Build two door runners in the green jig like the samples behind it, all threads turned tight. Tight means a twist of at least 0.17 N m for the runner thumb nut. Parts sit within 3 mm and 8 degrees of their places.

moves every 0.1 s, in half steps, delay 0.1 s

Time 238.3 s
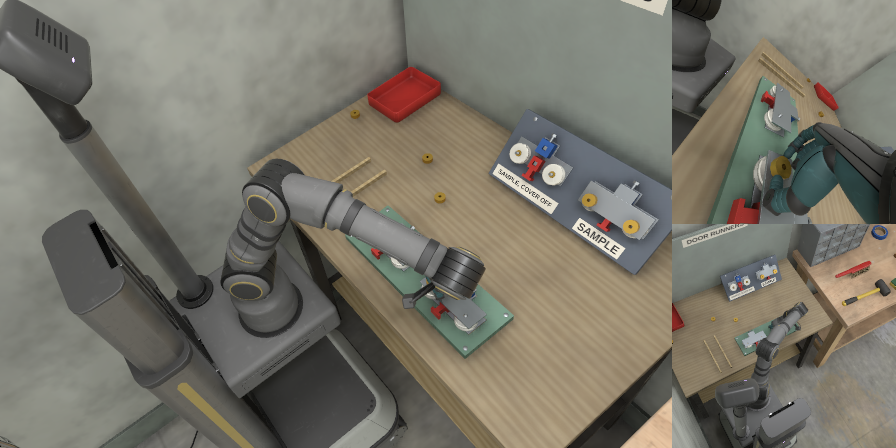C550 R512707378500600500483500599015t514520590i514559592m505537562e452645389

Rt501503500i500496500
Rt501505500i501495500
R500498500500508500500t501503500
R500500500500520500500t501505498i501495497m500500499
R500500500500548500500t501513494i502488493m500500497
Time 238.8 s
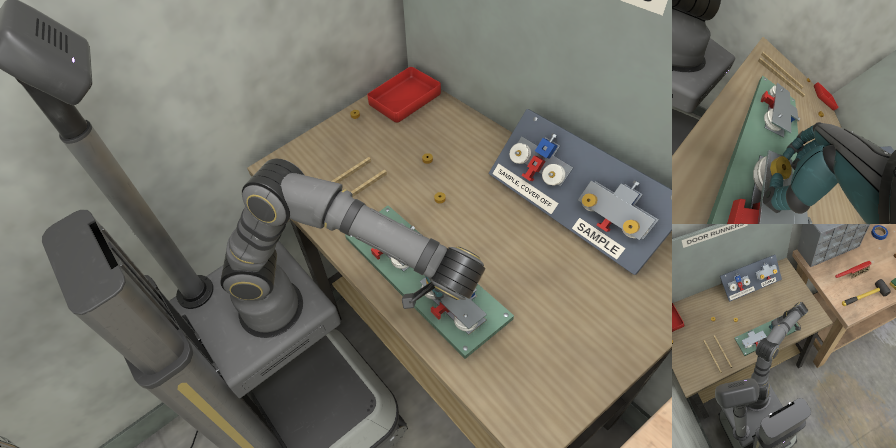C550 R512707378500600500484500599012t514522591i515556592m505537562e452645389

R500502500500576500500t502520490i503482489
R500502500500606500500t503518491i503484491m500500497
R500502500500624500500t504516493i502486493m500500497
R500502500502636501500t505514494i500488494
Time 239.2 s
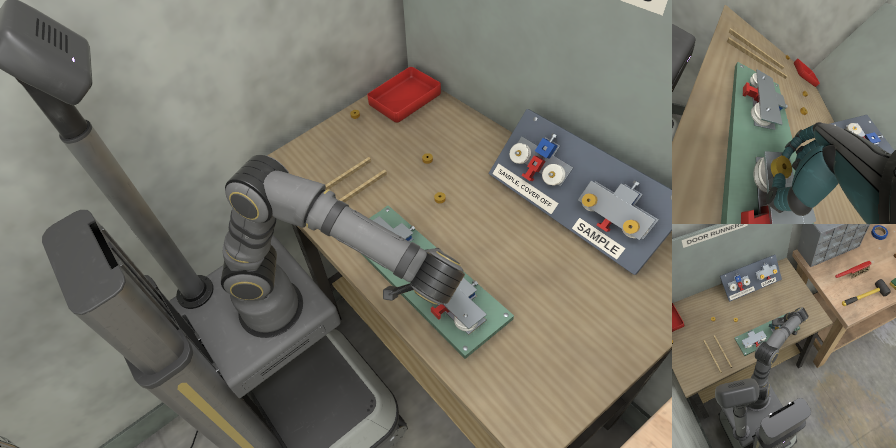C550 R512707378501600500520500598009t512523590i517554591m505537559e444641389

R498502499502638501500t505516493i500486493m500500497
R498502499502638501500t505517492i501485492
R498502499500636500500t505519491i501483491m500500498
R500502500500630500500t506519490i501482490m500500498
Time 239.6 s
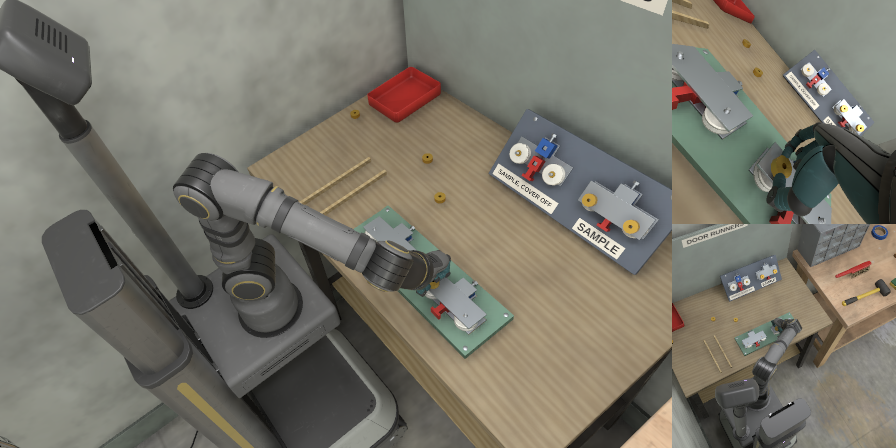C550 R512707378499600500583501556009t512524590i517555591m505537556e423637389

R499502502499624497500t506518491i500483491
R499502502499620497500m500501498
R499502502499618497500e497504567
R501502504499618497500t506516492i498484492
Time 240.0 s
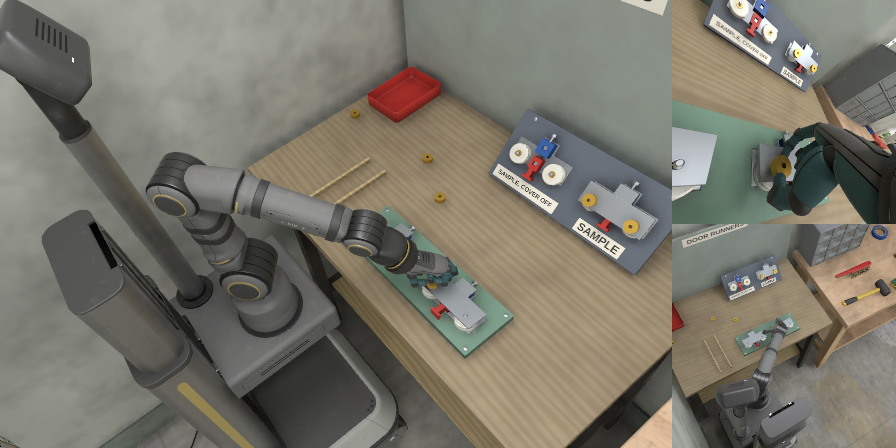C550 R511707377499600500599501487009t512524590i519554591m506537554e412638394

R501504504498624499500t507516492
R502504505498632499500t507515493i496485492
R504504506498638499500t508514493
R505502504498642499500
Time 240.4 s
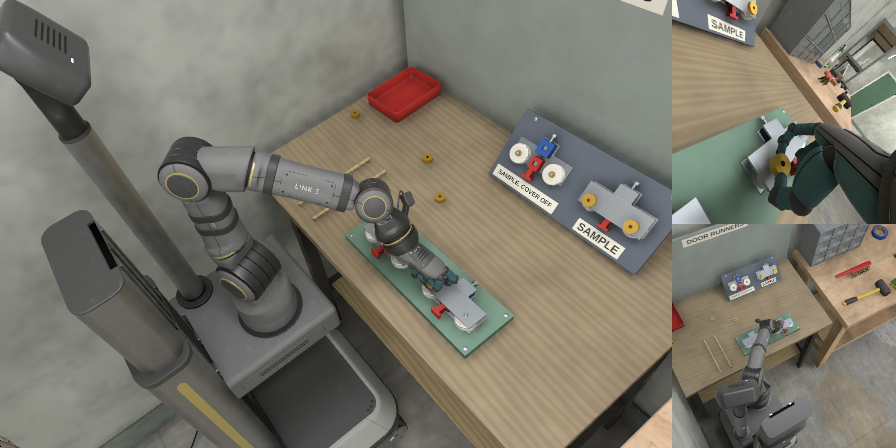C550 R511708377499600501567501426008t511525590i525553591m505538553e417638402

R506502502498642499500t509513494
R506502502498642499500i494486493
R506504502497642501500t508512494i494487493
R504504501497636503500t507511494i496488494
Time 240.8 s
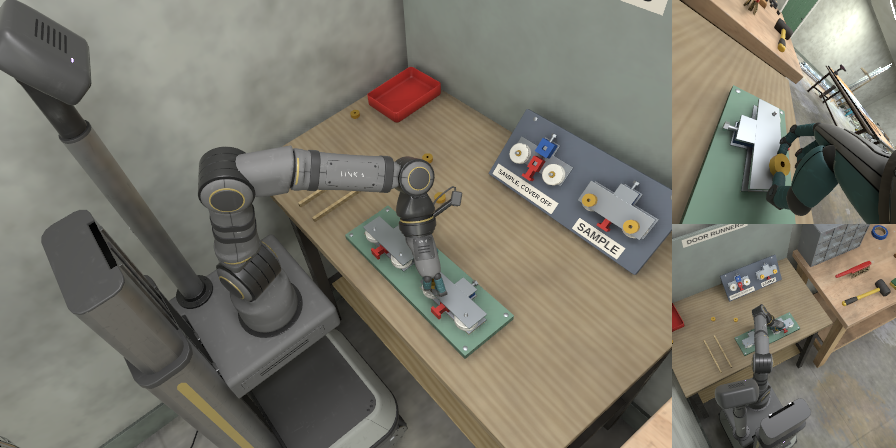C550 R511707378501600502494502400009t514524591i521554592m505538553e436639391

R502504501499616504500t505511495i499489495
R502504501499590504500t502510495i500490496
R503504499499556502500
Rt501511495
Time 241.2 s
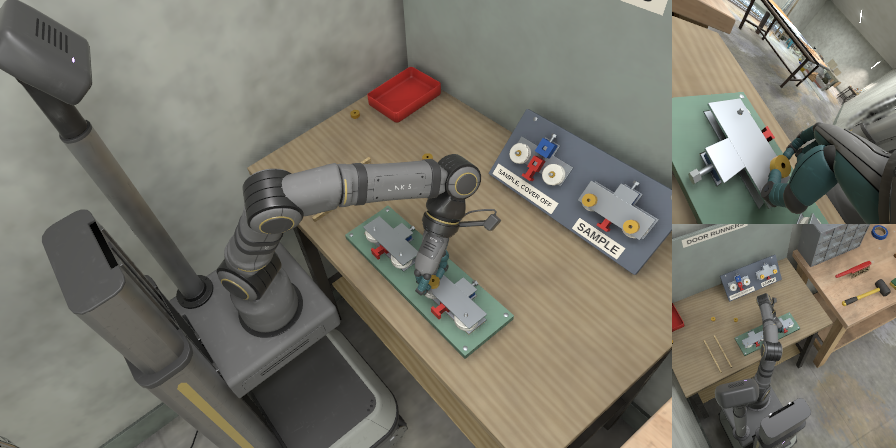C550 R511707378501600500432501427010t518523591i514555592m505538553e452645384

Rt501512495i502489495
Rt501513495
Rt501513494
hold
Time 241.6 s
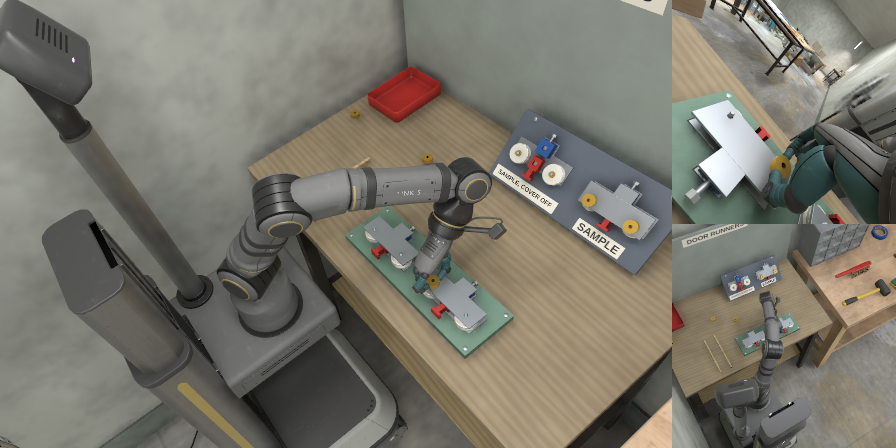C550 R511708378500600500423500436010t518523590i514555591m505538553e454647383

R501502498500498500500t501506498i501494498
R501502498500496500500t500499500i500499500
R501500498500474500500i500501500
R501498498499440502500t500498500i500502500e466480507
R503498499500404500500t500498500i500503500
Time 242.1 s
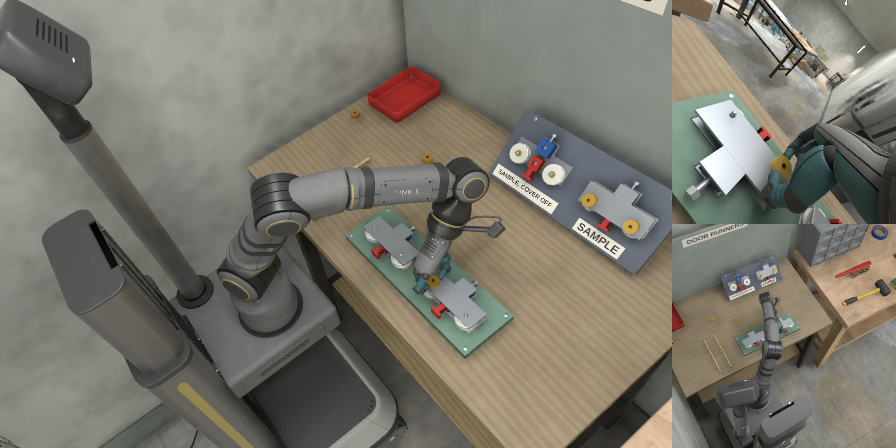C550 R511708378501600500428500430012t518522590i514556592m505538553e453646383

R500498500500380500500t500497500
R500498500500366500500
R500498500497360501500t499499500i500501500m500499502
R500498500497358501500t498500500m500499506
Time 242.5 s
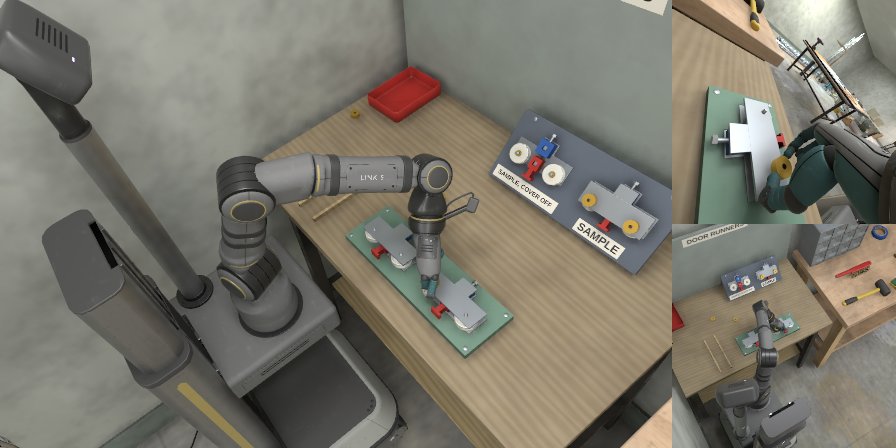C550 R511708378500600501487501401016t518519590i514558592m505538553e440640388

R500500500498358499500t497500500m500498506
R502498501500362500500m500500505
R503496499501366498500t498500500m500500504
R504496499499370497500m500501503
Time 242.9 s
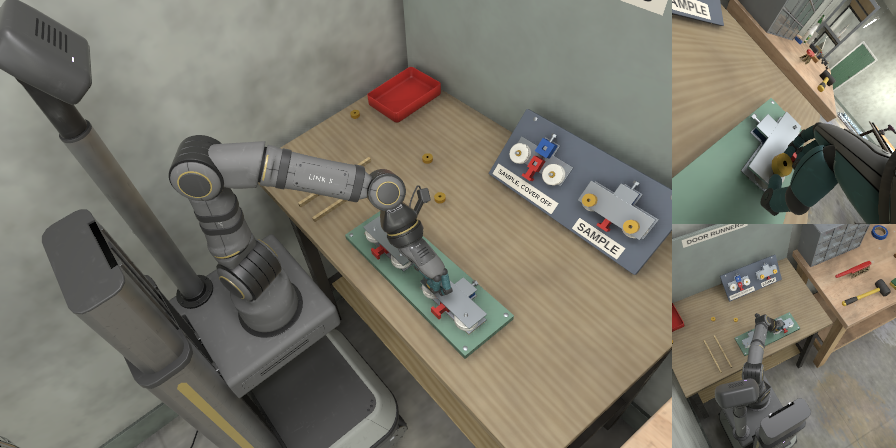C550 R511708378498600501562502422016t515519590i514559592m506536559e420638401

R504496499499374496500
R504496499499378497500
R503498497499380497500
R503500497499380497500
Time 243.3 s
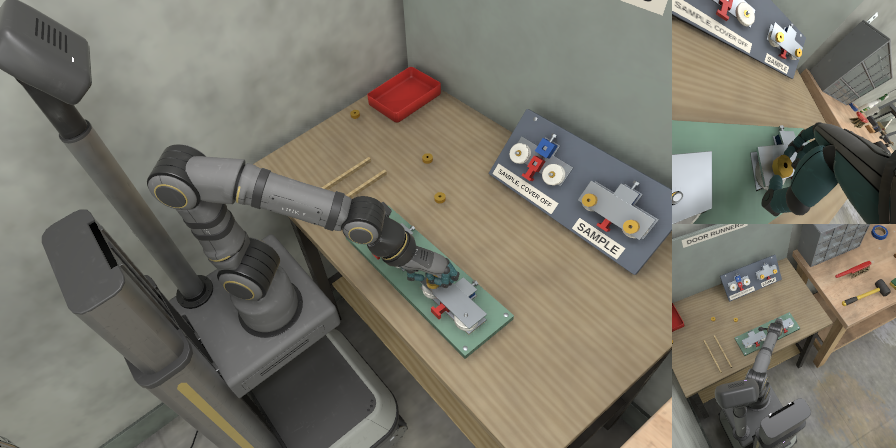C550 R511707378499600501598501482016t514519590i514559592m505537562e412638397

R503500497499376497500
R504500499501368498500
R504498499501362498500
R504498499501358496500
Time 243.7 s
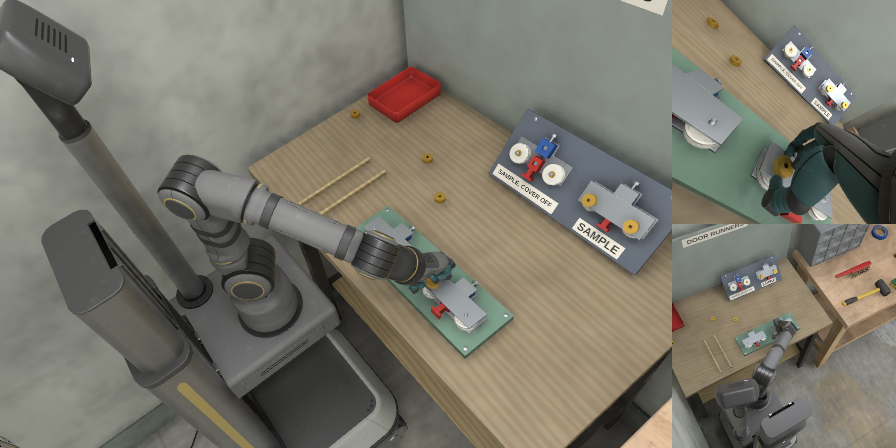C550 R511708378498600500586502550016t514519590i514559592m505537562e419637390

R504498501501358496500
R502500501501358498500e630534494
R501500503502372501500
R499502502502394501500
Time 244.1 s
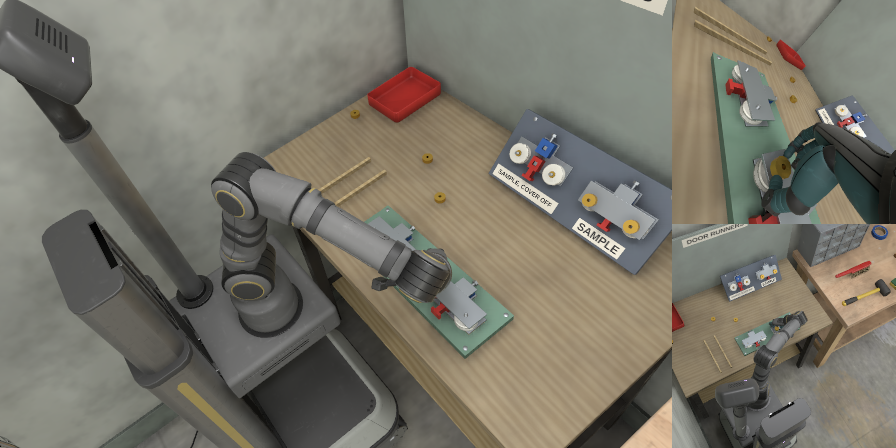C550 R512707378500600499523501597016t514519590i514559592m505537562e440640390

R499500502502428501500
hold
R500500500
R500500500500496500500
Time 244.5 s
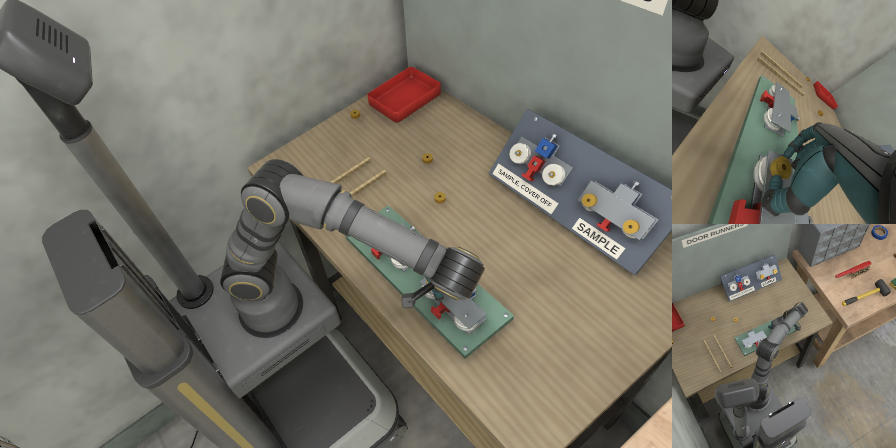C550 R512707378500600500483500599016t514519590i514559592m505537562e451645388

hold
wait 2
Rt500503500i500496500
R500498500500502500500t500505500i500495500
R500498500500510500500
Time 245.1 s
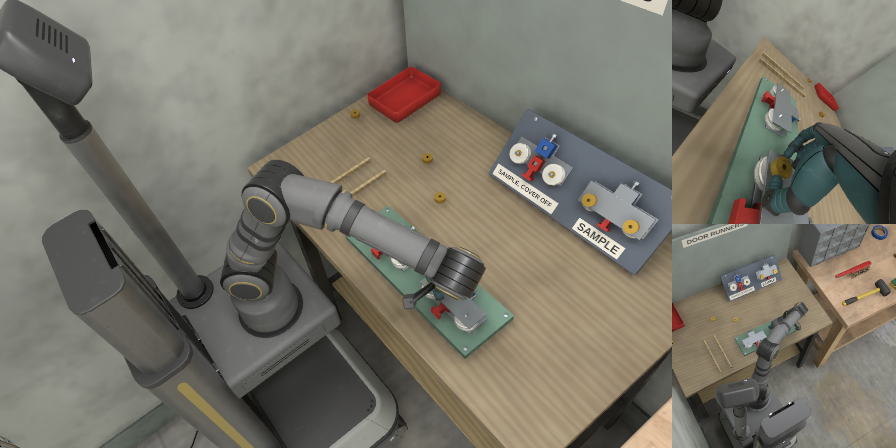C550 R512707378500600500483500598015t514520590i514558592m505537562e452645388

R500500500500522500500t500499500i500499500
R502502501500548500500t501508497i502491496m500500499
R502502501500576500500t502517492i504483490m500500497
R503502499500604500500t503523488i505478485
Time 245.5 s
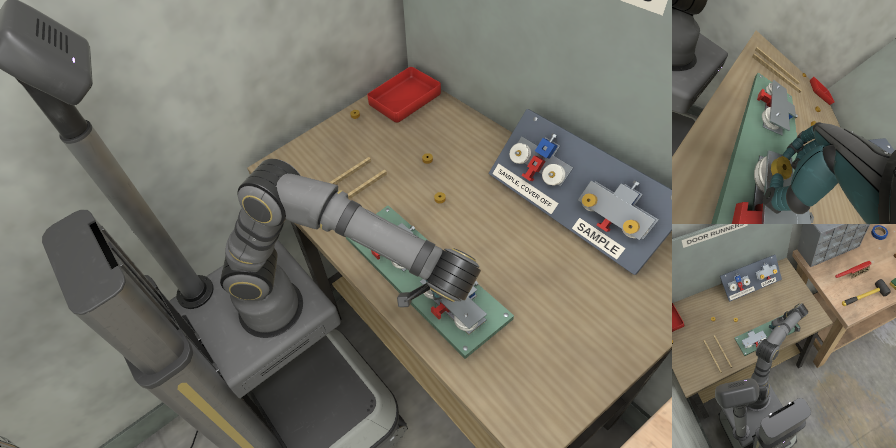C550 R512707378500600500494500600011t514522590i515555592m506537562e449644388

R501502498500624500500m500500497
R501502498502634501500t502521489i505479487m500500497
R499504497502640501500t502522488i505478486
R498504499502640501500t501521489i505479487m500500497
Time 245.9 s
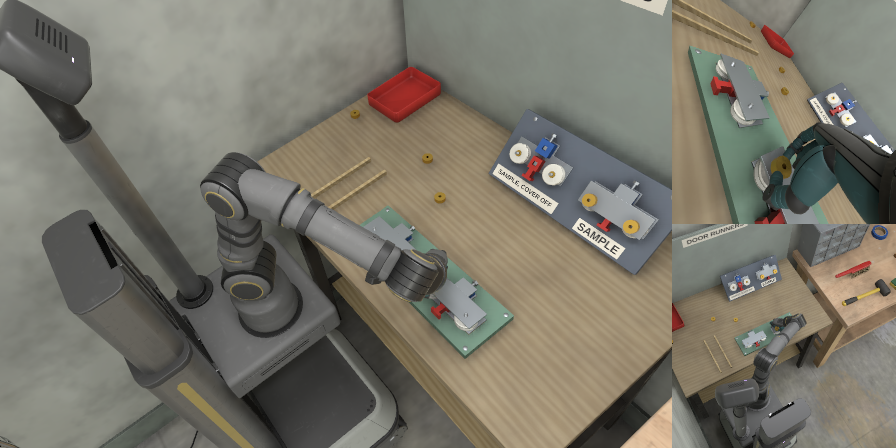C550 R512708378500600499555501583010t516523590i514555592m506537558e434639389

R498504499500638500500t500520490i504479488
R500504500500632500500t500519490i504480488m500500498
R500504500499624497500t500518491i504481489m500500498
R499504502499620497500t500517492i503481490
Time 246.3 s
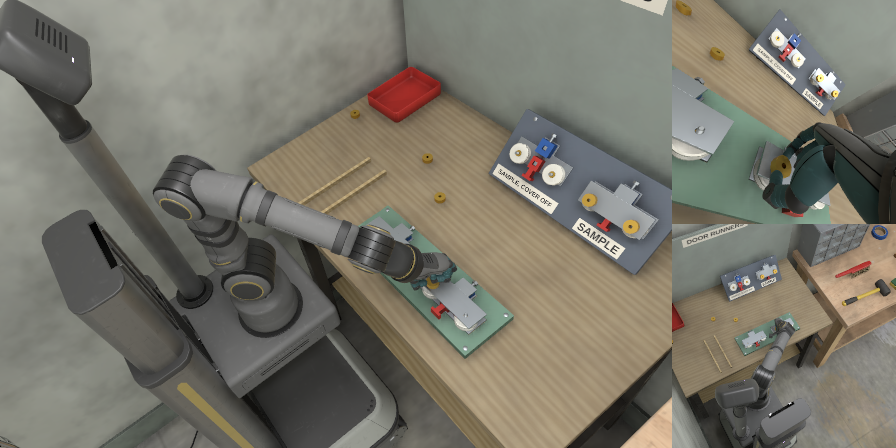C550 R512708378499600500598501519010t516523591i515556592m506537555e415638391

R501504503499616497500i503482490m500501498e501502566
R502504501500618500500t499516492
R502504501499626502500t500515493i504483491
R500504500499634502500
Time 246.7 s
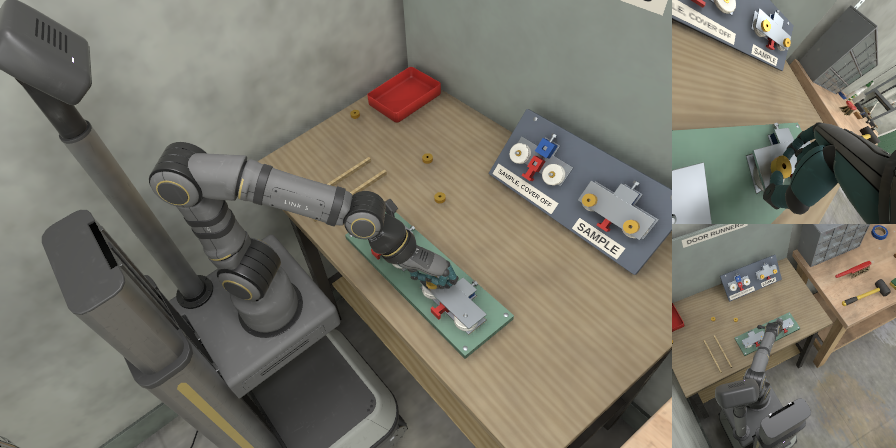C550 R511707378500600501589500454010t515523591i514556592m506538553e413638400

R500504500497640501500
R500504500498642499500i503483491
R500504500498642499500t500515493
R504504501498640499500
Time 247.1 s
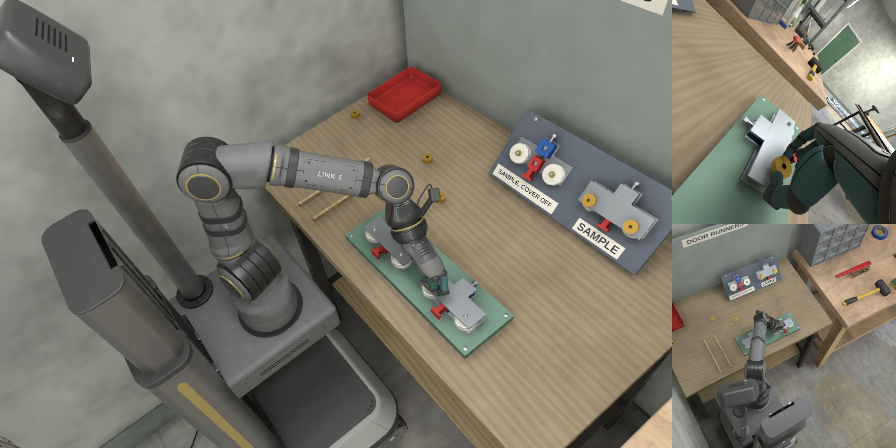C550 R511708378499600501531501405011t515523591i518555592m506538552e426637398

R506502502497640501500t504515493i493487493
R504502501499634502500t507513494i492489494
R502502501499614504500t508512494
R500504500499588504500t507511494i496488493e563536472
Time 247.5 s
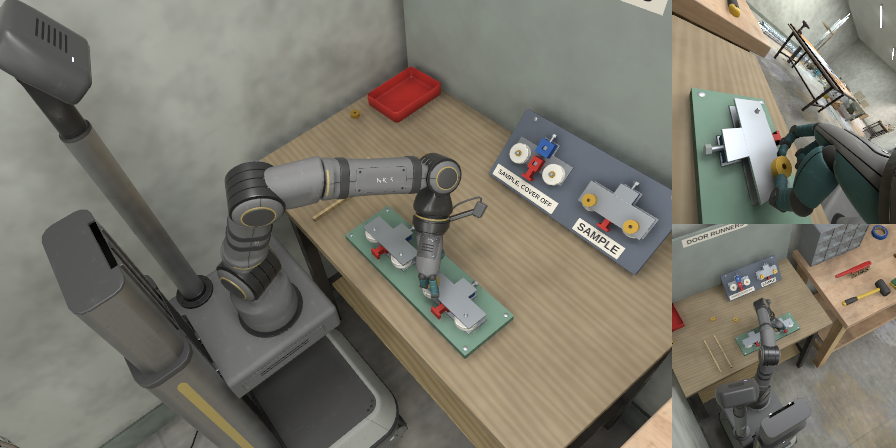C550 R512708378502600500454501411009t510524591i521554592m506538552e446643385

R500504500499552504500t505509495i498489494
Rt502508496i499490495
hold
R500504500502502501500t500510496i502488494
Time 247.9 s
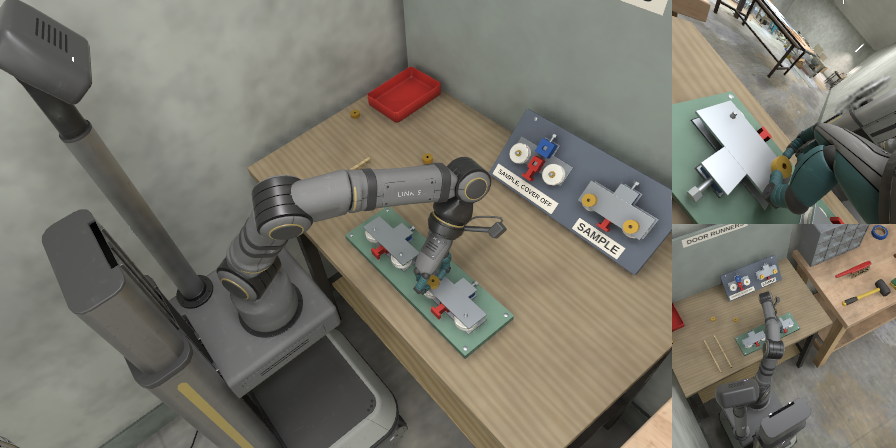C550 R512708378501600499424500435011t516523590i514556592m506538552e454647382

Rt501512495i503486493
Rt501513494i503485492
R500502500t500512495i502486493
Rt500506498i501493497
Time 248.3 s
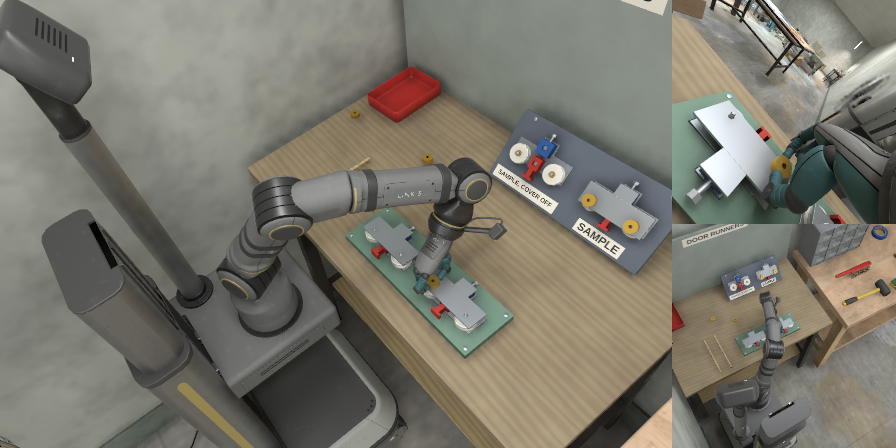C550 R511708378501600500423500436011t517523590i515555592m506538552e454647382

R500500500501496503500t499500500i500500501
R500500500501470503500t499499500i500501500
R501498498499436502500t499498500i500502500
R501498498500400500500t499497500i500503499
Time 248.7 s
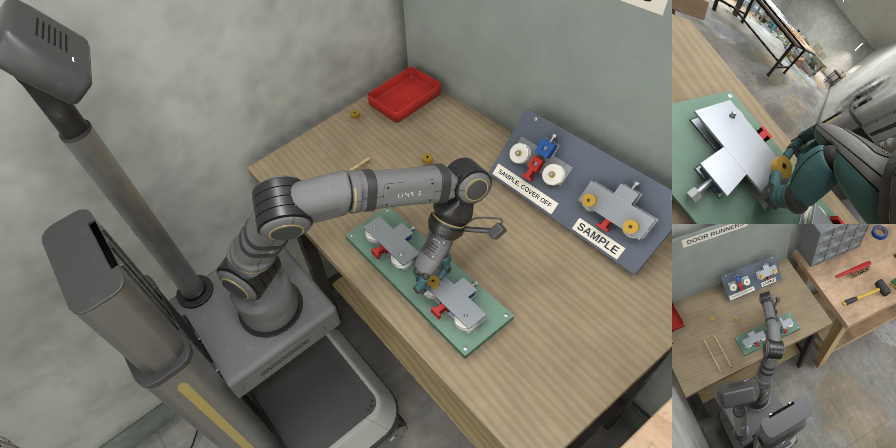C550 R512708378500600500426500433012t517522590i514556592m506538552e454647382

R500496500500376500500t500497500i500503500
R500498500500364500500t499499500m500499502
R500498500500358500500i500501500m500499505
R500500500498356499500t498500500m500500506
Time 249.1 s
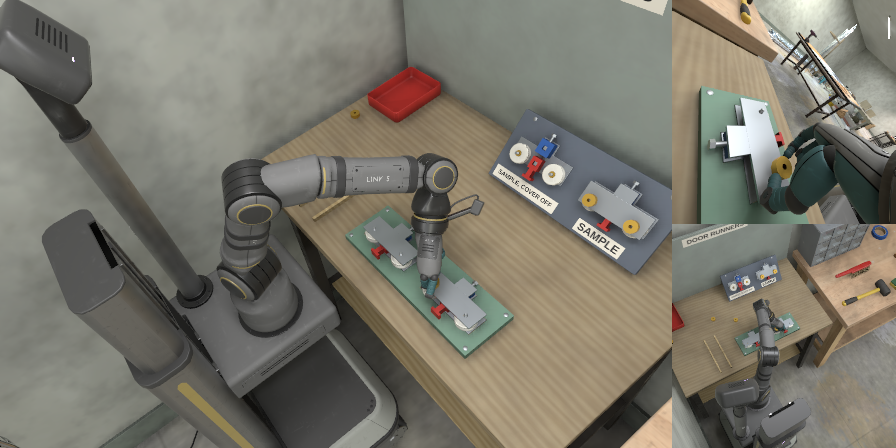C550 R512708378500600501480501402016t516519590i514559592m506538553e440640388

R501500498498356499500m500500505
R501498498498358499500m500500505
R503496499499362497500
R504494499499368496500m500500503
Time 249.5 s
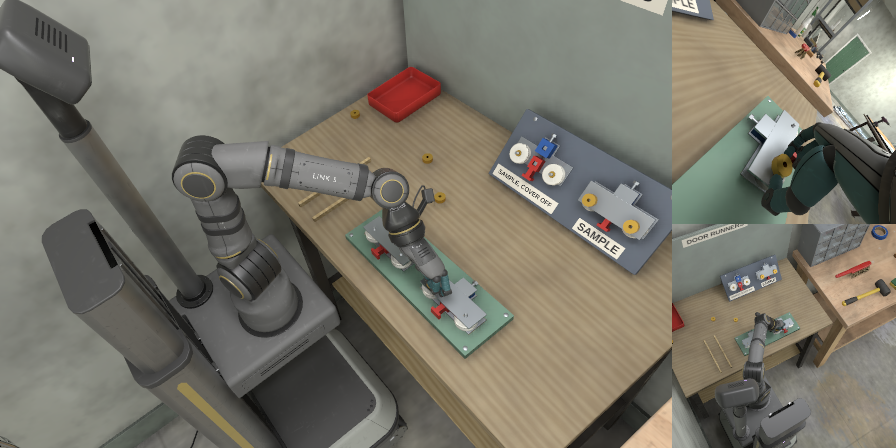C550 R511708378499600501558502418016t514519590i514559592m506537560e420638401

R504496499499374496500
R505498498499380497500
R503500497499382497500
R503500497498380499500
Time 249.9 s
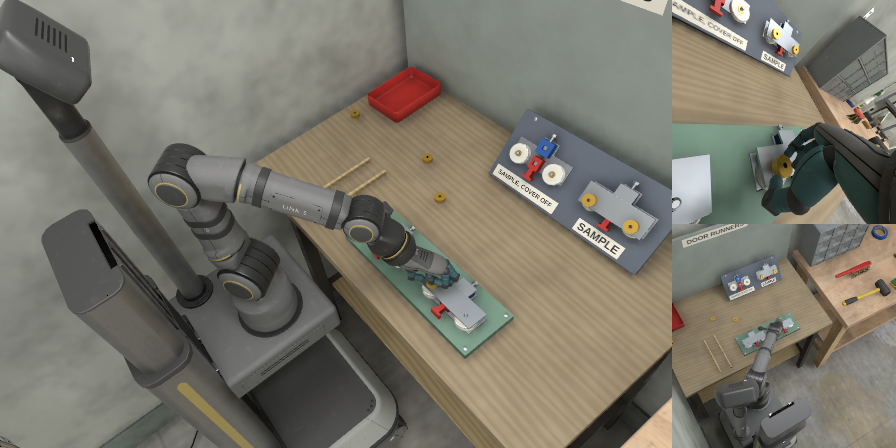C550 R511708378499600501597501478016t514519590i514560592m506537562e412638397

R505500498499374497500
R504498499501366498500
R504498499501360496500
R504496501501356496500
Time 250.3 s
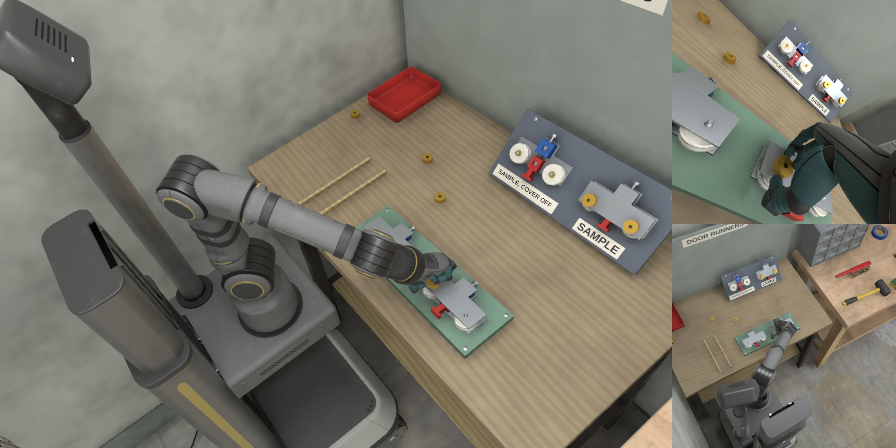C550 R511708378498600500589502546016t514519590i514560592m506537562e421637389

R504498501501368496500e623524496
R502500501501392498500
R500502500502426501500
hold
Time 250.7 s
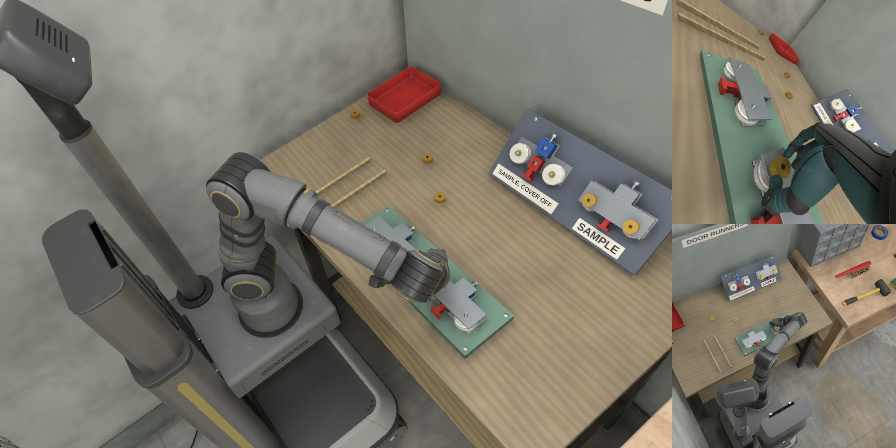C550 R512707378500600499533500594016t514519590i514560592m506537562e440640389

hold
hold
hold
R500498500500500500500
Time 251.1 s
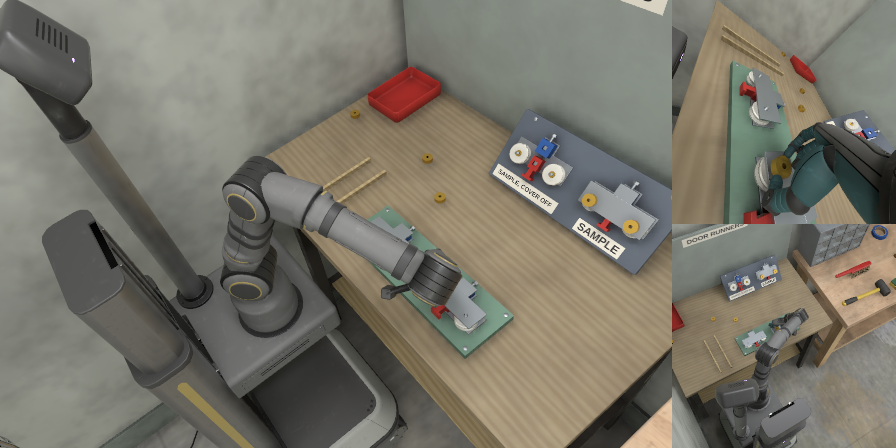C550 R512708378500600500517500599016t514519590i514560592m506537562e445642389

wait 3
R501500503t500503500i500496499
Rt500505500i500495500
R501500503500508500500i500495500
R502500501500522500500t499500500i500499500
R502502501500550500500t501508497i502492496m500500499
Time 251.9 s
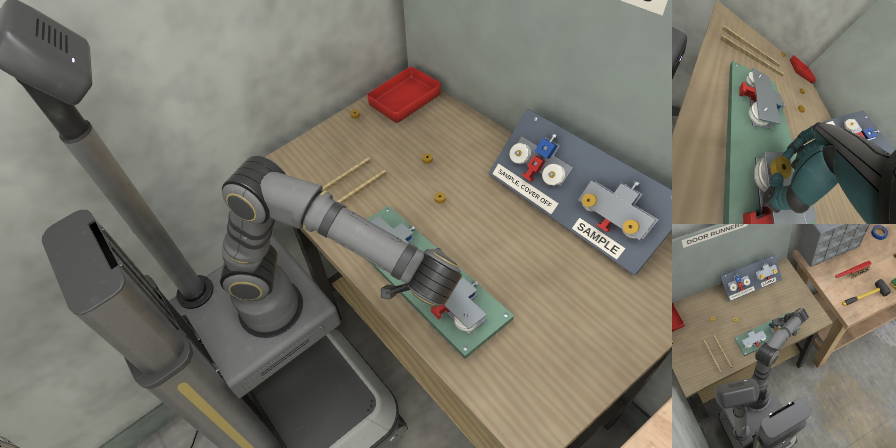C550 R512707378500600500517500598012t514522591i514556592m506537562e444642389

R502502501500578500500t502517492i503484490m500500497
R501504498500610500500t503520491i504482489
R501504498500632500500m500500497
R500504500500640500500t502522489i504480487m500500497
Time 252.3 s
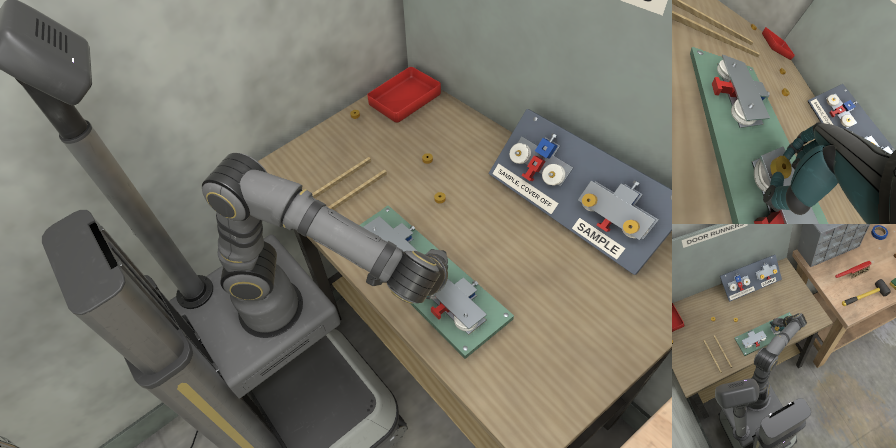C550 R512708378500600500553500585011t515523590i514555591m506537560e435639389

R500504500500638500500t502522488i505479486
R500504500500630500500i505479487m500500497
R500504500501624498500e446504544
R500504500501618498500
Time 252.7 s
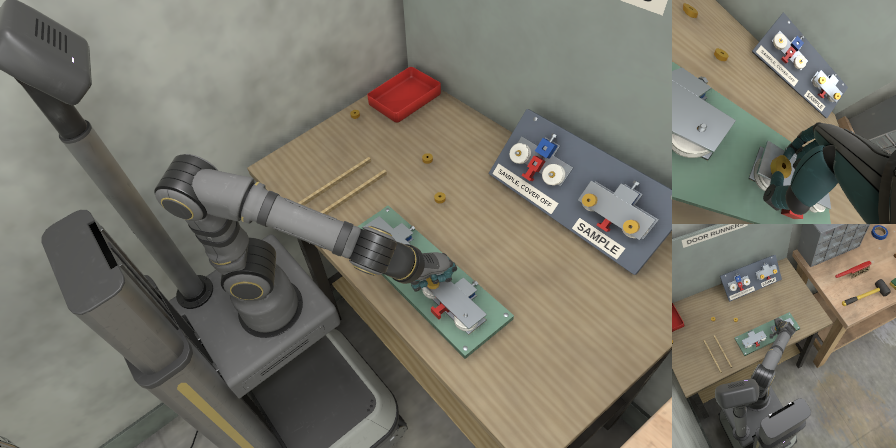C550 R512708378499600500597501523010t515523590i514556591m506537557e416638391

R499504502499616497500t502521489m500500498
R501504503500616500500t501520490i504480488m500500498
R501504503499622502500t501519490i504481489m500500498
R502506501499636502500t501518491i504482489m500501498
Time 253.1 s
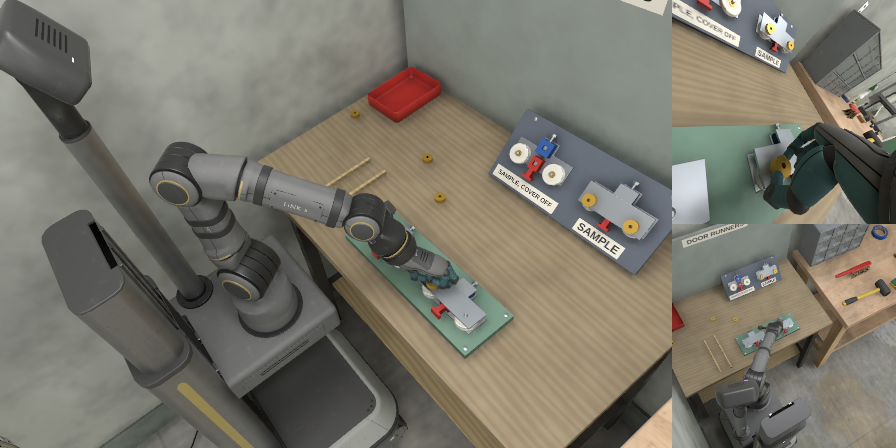C550 R511708378500600501590500457010t515523590i514556591m506537554e413638400

R502506501497646501500t501517491i503482490
R502504501498654499500
R502504501496654499500t502518491i504481490
R502504501498656499500
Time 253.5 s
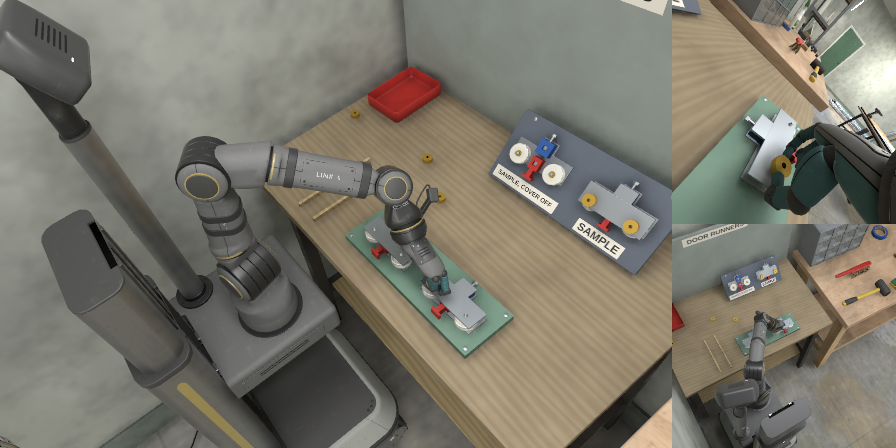C550 R511708378499600501533502406011t514523590i517556591m506538552e426638398

R500504500497644501500
R500504500499618504500
R500504500499584504500
hold
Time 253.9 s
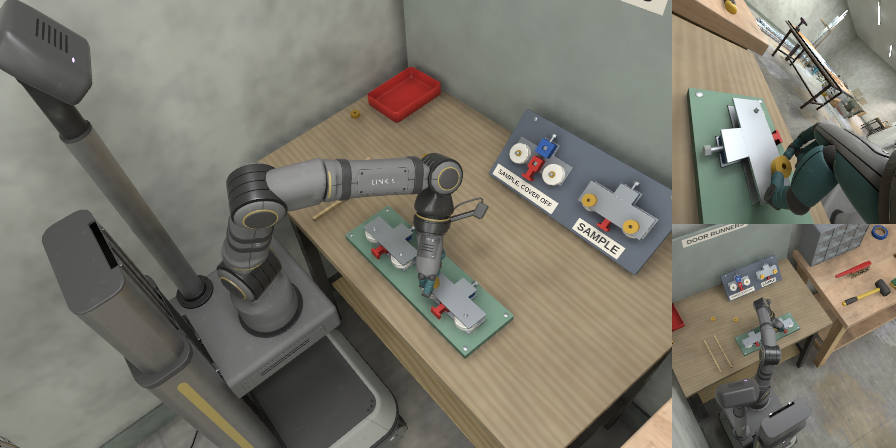C550 R512708378501600500454501411011t514523590i514556591m506538552e447643384

R500504500499522502500
hold
hold
hold
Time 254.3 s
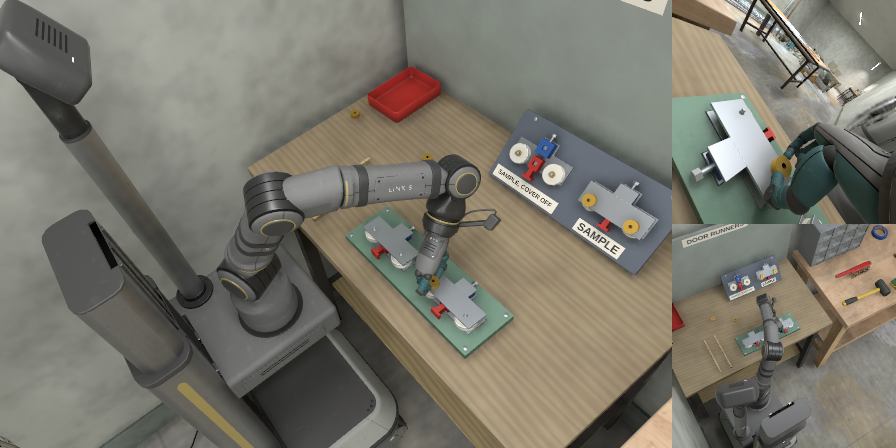C550 R511708378501600500436500423011t515523590i514556591m506538552e451645383

R501502498501498503500t501514493i503485492
R501502498501490503500t500506498i501494498
R501500498502460501500t500499500i500501500
R501500498500426500500e445474516
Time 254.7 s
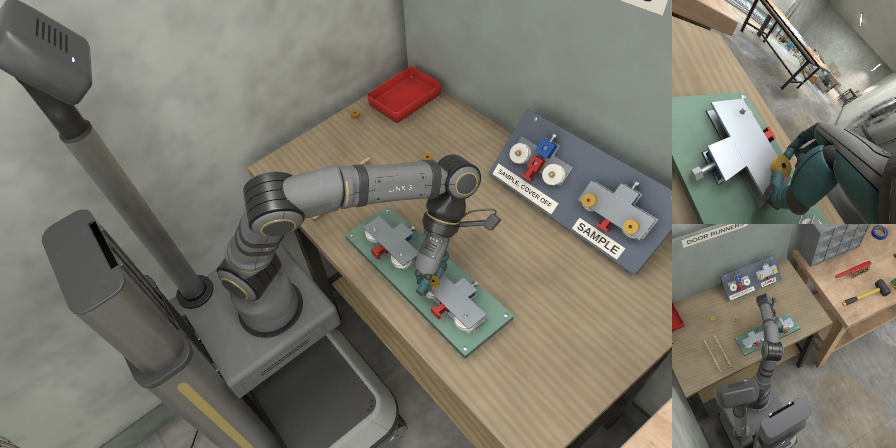C550 R511708378500600500439500421011t515523590i514556591m506538552e451645383

R501498498500394500500t500498500i500502500
R501498498500376500500t499497500i499502500
R500498500499368502500
R500500500497364501500i500501500m500499502
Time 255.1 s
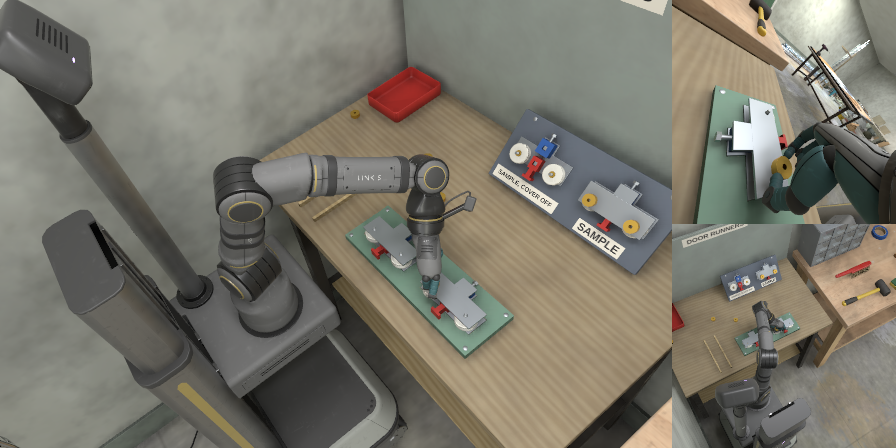C550 R512708378500600501492501400015t515520590i514558591m506538552e439640388

R500500500498364499500i500501500m500499505
R503498499499364497500m500498506
R503496499499368497500m500499506
R505494498499370497500m500500505
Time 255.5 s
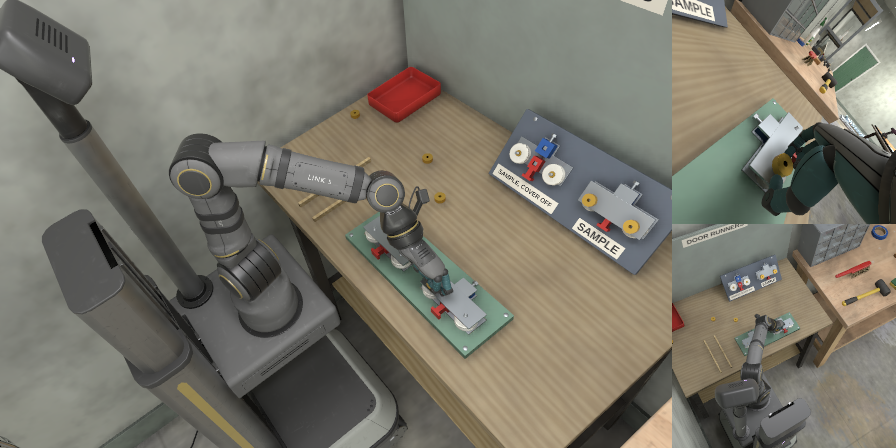C550 R511708378499600501564502423015t514519590i514559591m506536558e420638402

R505494498499374497500
R505496498499378497500
R503500497499378497500
R503500497501376498500
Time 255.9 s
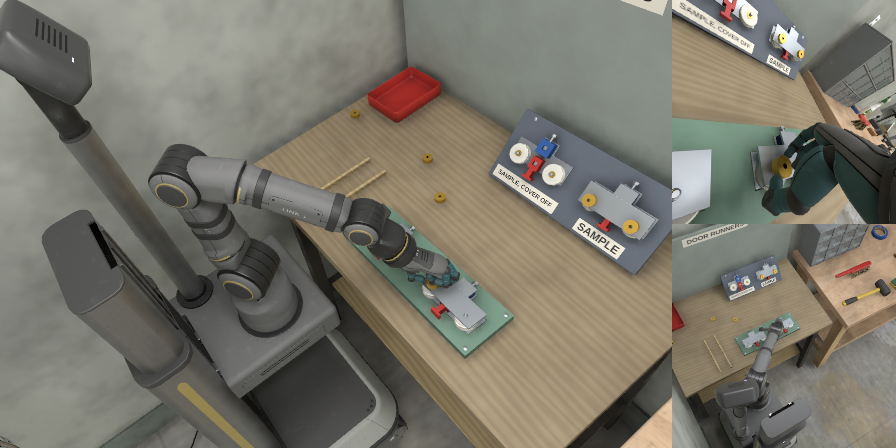C550 R511708378499600500599501484016t514519590i514559592m506536562e413638398

R504500499501370498500
R504498499501366498500
R504498499501364496500m500500501
R504498499501362496500
